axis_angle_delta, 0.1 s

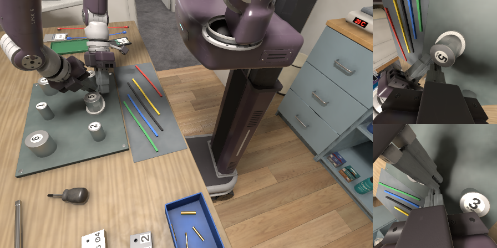R 408 22 856, 5 53 -85, 70 -62 -34, 4. L 441 39 886, -29 -47 -83, 86 26 -44, 4. Base. Camera 238 586 1317, -15 -63 -76, -99 16 6

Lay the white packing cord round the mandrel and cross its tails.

right position: -0.2 0.5 0.0; rotation: -0.06 0.68 -0.73 8.2; gripper: 0.0
left position: 0.7 0.1 -0.5; rotation: 0.32 0.39 0.86 9.9; gripper: 0.0
base: 0.0 0.0 0.0
